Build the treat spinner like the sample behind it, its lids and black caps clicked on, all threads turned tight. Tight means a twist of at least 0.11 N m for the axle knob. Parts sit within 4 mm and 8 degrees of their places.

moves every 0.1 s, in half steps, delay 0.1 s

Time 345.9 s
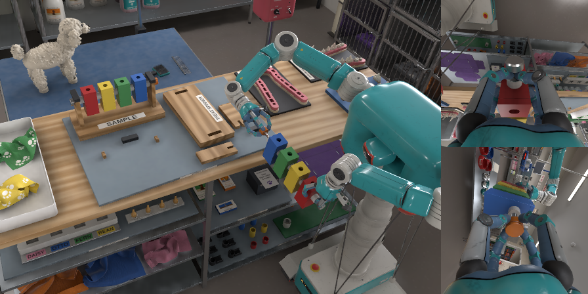C543 R556766557552516416451425456024t500482622i518500623m500519622r481500623e579726645 L598778488484596525476521405036t500509621i510500622m500460623r461500622e659711428

R503498503558516407500 Lt502478485i463508466m508543477r543504476
R504496502558516407500e498480486 Lt502478485i463508466m508543477r543504476
R503496500557518408500 Lt502478485i463508466m508543477r543504476
R501496501542514430500 Lt502478485i463508466m508543477r543504476
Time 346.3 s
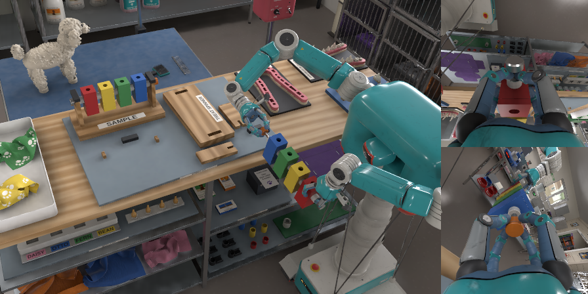C543 R556766557552516416415497447024t500482622i518500623m500519622r481500623e579723642 L598778488485596525476521405036t500509621i510500622m500460623r461500622e659712428

R501496501517506468500 Lt502478485i463508466m508543477r543504476
R501496501505502493500 Lt502478485i463508466m508543477r543504476
Lt502478485i463508466m508543477r543504476
Ri487501495 Lt502478485i463508466m508543477r543504476
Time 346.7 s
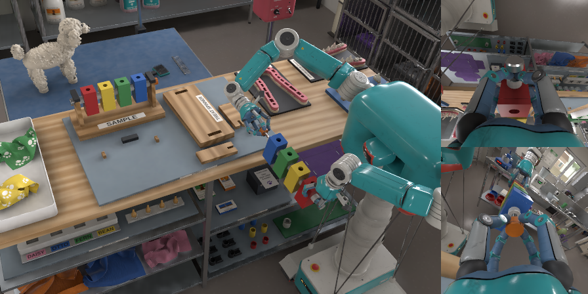C543 R556766557552516416415524452024t500482622i518500623m500519622r481500623e579722642 L598778488485596525476521405036t500509621i510500622m500460623r461500622e659712428

R503498503497498506500t500503499i494500498m500494498r506500498 Lt502478485i463508466m508543477r543504476
R503498503494498511500t500499500i501500500m500501500r499500500 Lt502478485i463508466m508543477r543504476
R501496501482494530500t500498500i501500500m500502500r498500500 Lt502478485i463508466m508543477r543504476
R503496500465490556500t500497500i503500500m500503500r497500500 Lt502478485i463508466m508543477r543504476
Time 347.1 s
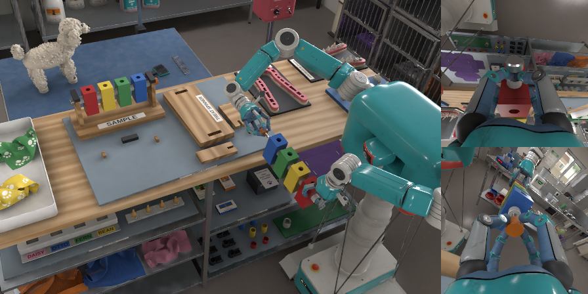C543 R556766557552516416415516450026t500481623i519500623m500520623r480500623e579723642 L598778488485596525476521405036t500509621i510500623m500460623r461500622e659712428

R501498501451486577500t500497500i503500500m500503500r497500500e501512507 Lt502478485i463508466m508543477r543504476
R503496503445482588500t500496500i506500500m500504500r496500500 Lt502478485i463508466m508543477r543504476
R503496500443482592500t500496500 Lt502478485i463508466m508543477r543504476
R503496500443484595500i503500500 Lt502478485i463508466m508543477r543504476
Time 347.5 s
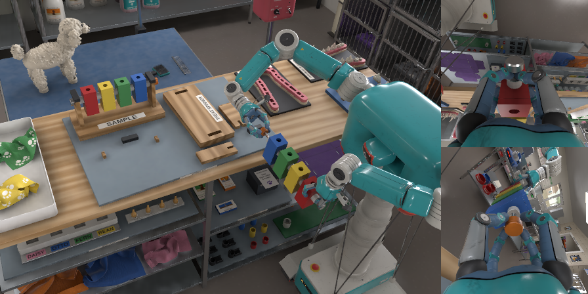C543 R556766557552516416426459446033t500478623i522500623m500523623r477500623e579725644 L598778488485596525476521405036t500509621i510500622m500460623r461500622e659712428

R504498502443482595500 Lt502478485i463508466m508543477r543504476
R503498503443482595500 Lt502478485i463508466m508543477r543504476
R501496501442482593500e500514506 Lt502478485i463508466m508543477r543504476
R501496501442482593500 Lt502478485i463508466m508543477r543504476
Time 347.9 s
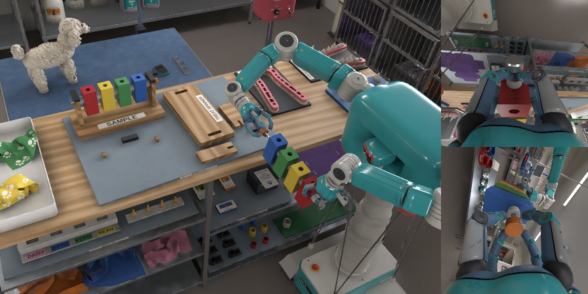C543 R556766557552516416492403476037t500475623i525500624m500525623r475500623e580730647 L598778488485596525476521405036t500509621i510500622m500460623r461500622e659712428

R503498500443482595500 Lt502478485i463508466m508543477r543504476
R503498500443484595500 Lt502478485i463508466m508543477r543504476
R503496500442482593500e503510506 Lt502478485i463508466m508543477r543504476
R503496503442482593500 Lt502478485i463508466m508543477r543504476
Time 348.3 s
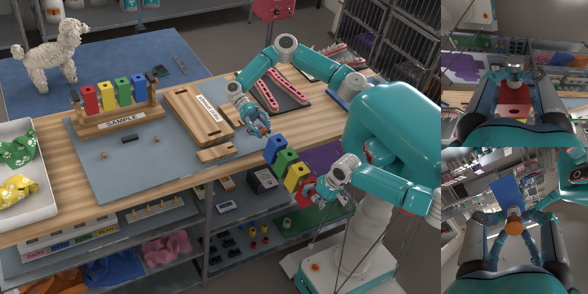C543 R556766557552516416558421520037t500475623i525500624m500525623r475500623e580733648 L598778488485596525476521405036t500509621i510500623m500460623r461500622e659712428

R503496500443482592500 Lt502478485i463508466m508543477r543504476
R503498500445482594500 Lt502478485i463508466m508543477r543504476
R503498500443482595500 Lt502478485i463508466m508543477r543504476
R504496502442482593500 Lt502478485i463508466m508543477r543504476
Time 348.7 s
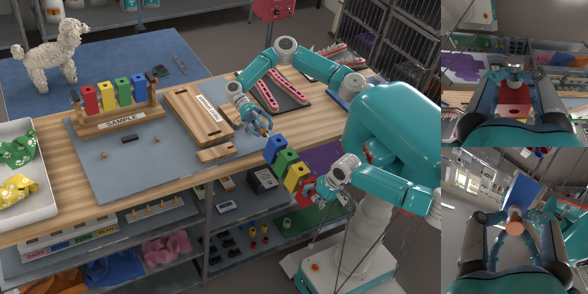C543 R556766557552516416586491551037t500475623i525500624m500525623r475500623e580737650 L598778488485596525476521405036t500509621i510500622m500460623r461500622e659712428

R503496503442482593500e500512503 Lt502478485i463508466m508543477r543504476
R501498501442482593500 Lt502478485i463508466m508543477r543504476
R503496500442482593500 Lt502478485i463508466m508543477r543504476
R503498500442482593500 Lt502478485i463508466m508543477r543504476
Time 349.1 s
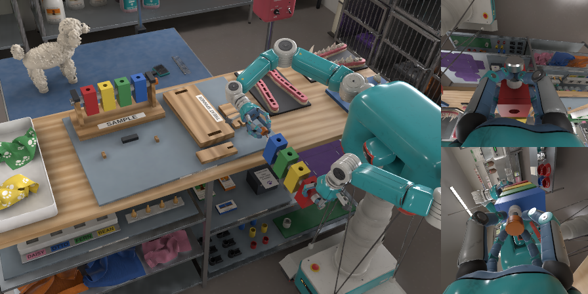C543 R556766557552516416557567548037t500475623i525500624m500525623r475500623e581741651 L598778488484596525476521405036t500509621i510500623m500460623r461500622e659711428

R503496500443482595500 Lt502478485i463508466m508543477r543504476
R503496500443482595500e500516503 Lt502478485i463508466m508543477r543504476
R503498500443482592500 Lt502478485i463508466m508543477r543504476
R501496501443482592500 Lt502478485i463508466m508543477r543504476
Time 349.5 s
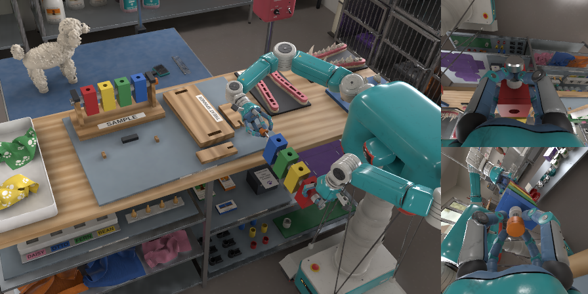C543 R556766557552516416499598518037t500475623i525500624m500525623r475500623e581744651 L598778488485596525476521405036t500509621i510500622m500460623r461500622e659712428

R503496503442482593500 Lt502478485i463508466m508543477r543504476
R504498502442480593500 Lt502478485i463508466m508543477r543504476
R503498500442480593500e503524500 Lt502478485i463508466m508543477r543504476
R501496499442482593500 Lt502478485i463508466m508543477r543504476
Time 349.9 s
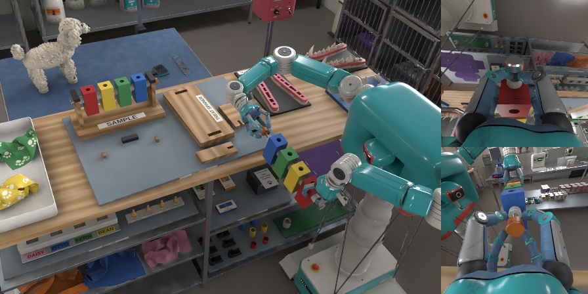C543 R556766557552516416431565469037t500475623i525500624m500525623r475500623e581751652 L598778488484596525476521405036t500509621i510500623m500460623r461500622e659712428

R503496500458488570500 Lt502478485i463508466m508543477r543504476
R503500503482494530500 Lt502478485i463508466m508543477r543504476
Lt502478485i463508466m508543477r543504476
Lt502478485i463508466m508543477r543504476
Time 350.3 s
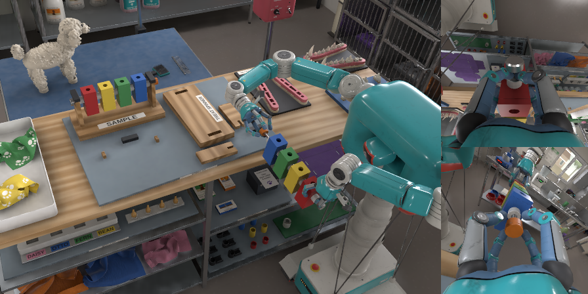C543 R556766557552516416415523452037t500475623i525500624m500525623r475500623e582754652 L598778488485596525476521405036t500509621i510500623m500460623r461500622e659711428

R503496500500500500500 Lt502478485i463508466m508543477r543504476
Lt502478485i463508466m508543477r543504476
Ri498500500r501500500 Lt502478485i463508466m508543477r543504476
Rt500504500i494500500m500496500r505500500 Lt502478485i463508466m508543477r543504476
Lt502478485i463508466m508543477r543504476
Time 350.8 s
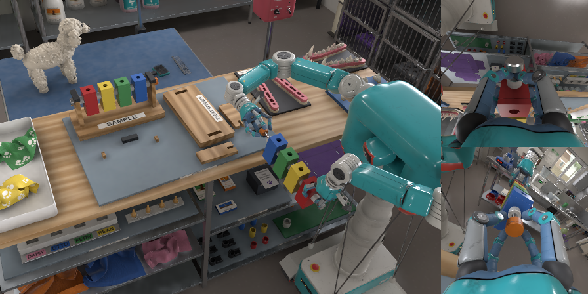C543 R556766557552516416415524452037t500475623i525500624m500525623r475500623e582754652 L598778488485596525476521405036t500509621i510500622m500460623r461500622e659711428

Rt500504500i494500499m500496500r505500499 Lt502478485i463508466m508543477r543504476
Rt500504500i494500499m500495500r506500499 Lt502478485i463508466m508543477r543504476
Rt500504500i494500500r505500500 Lt502478485i463508466m508543477r543504476
Rt500504500i499500500m500495500r499500500 Lt502478485i463508466m508543477r543504476
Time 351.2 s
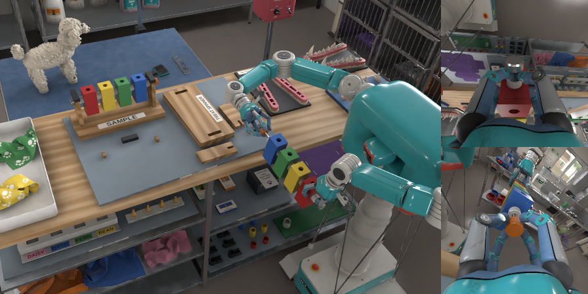C543 R556766557552516416415524452027t500480623i519500623m500521623r480500623e582754652 L598778488485596525476521405036t500509621i510500623m500460623r461500622e659711428

Rt500501500i498500499m500499499r501500499 Lt502478485i463508466m508543477r543504476
Rt500503498i493500496m500494497r507500496 Lt502478485i463508466m508543477r543504476
Rt500506497i487500494m500489495r513500495 Lt502478485i463508466m508543477r543504476
Rt500509496i485500493m500486494r515500494 Lt502478485i463508466m508543477r543504476
R501496501515504475500 Lt502478485i463508466m508543477r543504476
R501496501538512438500 Lt502478485i463508466m508543477r543504476
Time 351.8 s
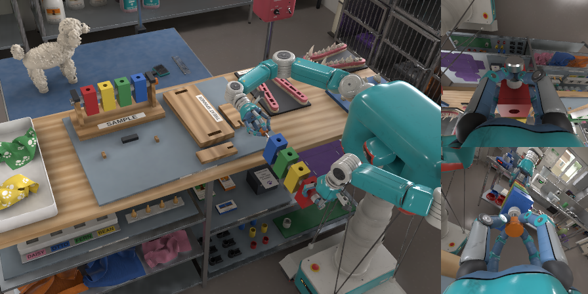C543 R556766557552516416416526453023t500482623i517500623m500519623r481500623e582753652 L598778488485596525476521405036t500509621i510500622m500460623r461500622e659711428

R503496500554518416500 Lt502478485i463508466m508543477r543504476
R504496502557518408500 Lt502478485i463508466m508543477r543504476
R503496503558518407500 Lt502478485i463508466m508543477r543504476
R501498501557518408500e500472500 Lt502478485i463508466m508543477r543504476
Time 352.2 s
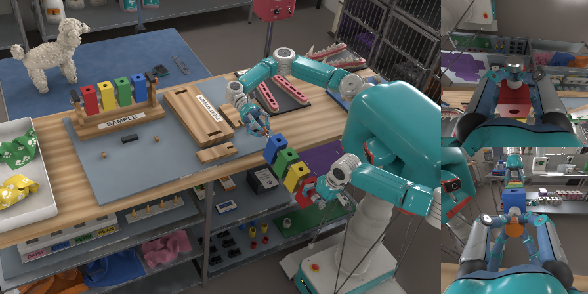C543 R556766557552516416449584484023t500482623i517500623m500519623r481500623e581748652 L598778488485596525476521405036t500509621i510500622m500460623r461500622e659711428

R501496501557520408500 Lt502478485i463508466m508543477r543504476
R501496501558518407500 Lt502478485i463508466m508543477r543504476
R503498503558518407500 Lt502478485i463508466m508543477r543504476
R501496501558518407500 Lt502478485i463508466m508543477r543504476
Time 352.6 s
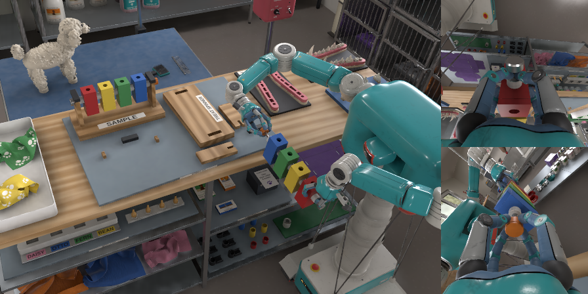C543 R556766557552516416516595528023t500482623i517500623m500519623r481500623e581743651 L598778488485596525476521405036t500509621i510500622m500460623r461500622e659711428

R503496500557518408500e499476496 Lt502478485i463508466m508543477r543504476e507504493
R503496503558518407500 Lt502478485i463508466m508543477r543504476
R503496503558518407500 Lt502478485i463508466m508543477r543504476
R501496501558518407500 Lt502478485i463508466m508543477r543504476
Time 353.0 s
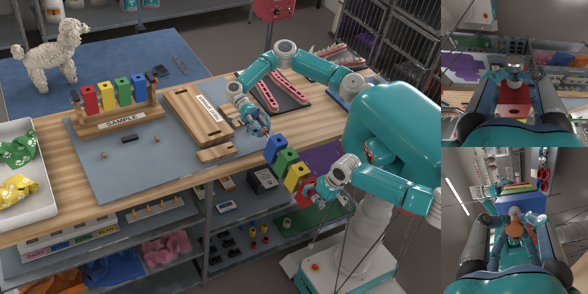C543 R556766557552516416573542553023t500482623i517500623m500519623r481500623e580739650 L598778488485596525476521405036t500509621i510500622m500460623r461500622e659711428

R501496501557518408500 Lt502478485i463508466m508543477r543504476
R501496501558518407500e499476493 Lt502478485i463508466m508543477r543504476
R503496503557518408500 Lt502478485i463508466m508543477r543504476
R504496502557518408500 Lt502478485i463508466m508543477r543504476
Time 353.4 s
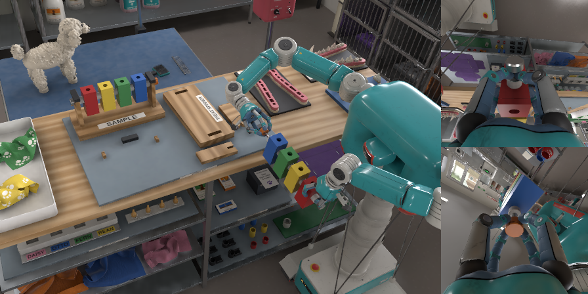C543 R556766557552516416582462543023t500482623i517500623m500519623r481500623e580735649 L598778488484596525476521405036t500509621i510500622m500460623r461500622e659711428

R501498501558518407500 Lt502478485i463508466m508543477r543504476
R501496501558518407500 Lt502478485i463508466m508543477r543504476
R501496501558518407500e498482491 Lt502478485i463508466m508543477r543504476
R503496503555518406500 Lt502478485i463508466m508543477r543504476
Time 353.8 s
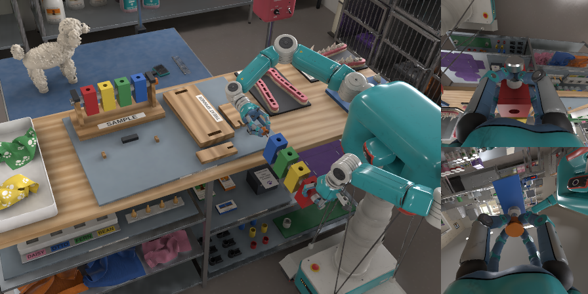C543 R556766557552516416537407504023t500482623i517500623m500519623r481500623e580732648 L598778488484596525476521405036t500509621i510500622m500460623r461500622e659711428

R501496501555518406500 Lt502478485i463508466m508543477r543504476
R501498501558516407500e498482489 Lt502478485i463508466m508543477r543504476
R501496501558516407500 Lt502478485i463508466m508543477r543504476
R503496500558518407500 Lt502478485i463508466m508543477r543504476
